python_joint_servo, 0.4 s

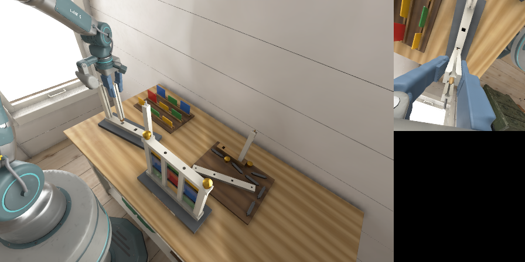R joints -24 20 111 0 49 -72, 478 203 974, 1 0 -100, -99 -12 -1, 23. Torso joints 144. Base. Camera 99 -431 1500, 60 32 -73, 56 -82 11
arm.servo_j([-0.427, 0.350, 1.930, -0.004, 0.850, -1.263])
arm.gripper.move(0.023)
torso.move(0.144)
base.move(0.000, 0.000, 0.000)

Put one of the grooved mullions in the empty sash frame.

arm.servo_j([-0.426, 0.360, 1.956, -0.004, 0.814, -1.264])
arm.gripper.move(0.000)
